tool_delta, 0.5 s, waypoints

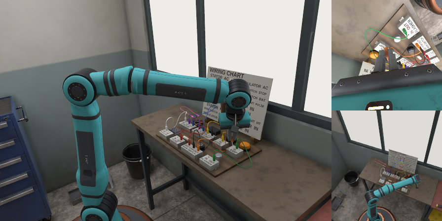R 224 500 843, 1 95 32, -100 0 3, 9. Base. Camera 658, -4 39 92, 100 10 0

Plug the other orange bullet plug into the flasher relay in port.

R477551493531451553491
